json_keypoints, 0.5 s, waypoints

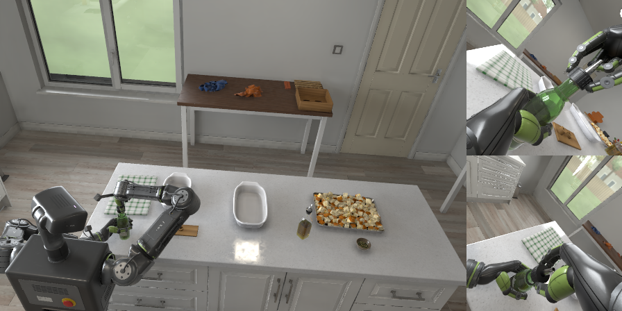R 432 -45 192, 0 0 -100, 88 47 0, 28, tips 14 26 124, 24 70 126, 6 67 125, -10 41 57, -22 41 52. L 433 -70 76, 26 -96 -9, -97 -26 -2, 17, tips 15 -33 123, 21 -70 124, 5 -60 124, -12 -65 121, -27 -79 108. Base. Camera -673 -597 1367, 81 4 -59, 9 -99 6
{"right": {"points": [431.4, -45.7, 311.6, 410.6, -56.6, 191.5, 452.7, -34.2, 191.7], "thumb": [13.8, 26.0, 124.3], "index": [23.8, 69.9, 125.7], "middle": [6.1, 67.4, 125.0], "ring": [-9.7, 41.1, 56.9], "little": [-21.6, 40.7, 52.1]}, "left": {"points": [401.6, 45.1, 86.2, 415.3, -75.0, 75.5, 450.6, -65.5, 76.4], "thumb": [15.4, -33.1, 122.5], "index": [20.8, -69.6, 123.9], "middle": [4.8, -59.7, 124.0], "ring": [-12.2, -65.3, 120.5], "little": [-27.3, -79.3, 108.3]}, "base": [0.0, 0.0, 0.000]}

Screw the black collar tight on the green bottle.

{"right": {"points": [429.4, -45.1, 312.4, 416.1, -35.7, 192.4, 442.8, -54.5, 192.4], "thumb": [19.0, 59.9, 110.3], "index": [21.1, 49.5, 119.6], "middle": [5.7, 51.6, 118.8], "ring": [-10.7, 42.5, 55.7], "little": [-21.8, 42.2, 50.8]}, "left": {"points": [402.5, 45.7, 85.6, 423.0, -72.5, 75.1, 444.2, -66.8, 75.5], "thumb": [17.0, -56.1, 114.5], "index": [19.9, -60.7, 123.0], "middle": [4.5, -53.5, 121.9], "ring": [-11.8, -61.2, 119.4], "little": [-26.3, -77.3, 108.3]}, "base": [0.0, -0.1, 0.000]}
